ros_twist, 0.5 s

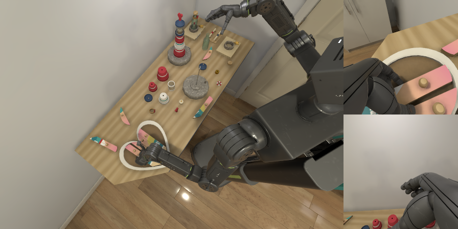R 556 -16 1268, -12 77 -62, 97 21 7, 81, tips 13 -10 103, 18 89 104, 3 90 105, -11 90 102, -24 88 86. L 263 575 862, 52 2 -85, 48 -84 27, 24, tips 12 -14 105, 13 -66 106, 5 -37 62, -8 -34 56, -18 -33 50. Base. Camera 80 424 1792, 32 -13 -94, -45 -89 -3

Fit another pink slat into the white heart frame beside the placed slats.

right_twist: {linear: {x: 0.000, y: 0.000, z: 0.000}, angular: {x: 0.00, y: 0.00, z: 0.00}}
right_gripper: {position: 0.081}
right_thumb: {thumb_x: 0.000, thumb_y: 0.000, thumb_z: 0.000}
right_index: {index_x: 0.000, index_y: 0.000, index_z: 0.000}
right_middle: {middle_x: 0.000, middle_y: 0.000, middle_z: 0.000}
right_ring: {ring_x: 0.000, ring_y: 0.000, ring_z: 0.000}
right_little: {little_x: 0.000, little_y: 0.000, little_z: 0.000}
left_twist: {linear: {x: -0.002, y: 0.003, z: 0.004}, angular: {x: 0.00, y: 0.00, z: 0.00}}
left_gripper: {position: 0.024}
left_thumb: {thumb_x: 0.000, thumb_y: 0.000, thumb_z: 0.000}
left_index: {index_x: -0.002, index_y: 0.002, index_z: -0.002}
left_middle: {middle_x: 0.000, middle_y: 0.000, middle_z: 0.000}
left_ring: {ring_x: 0.000, ring_y: 0.000, ring_z: 0.000}
left_little: {little_x: 0.000, little_y: 0.000, little_z: 0.000}
cmd_vel: {linear: {x: 0.000, y: 0.000}, angular: {z: 0.000}}
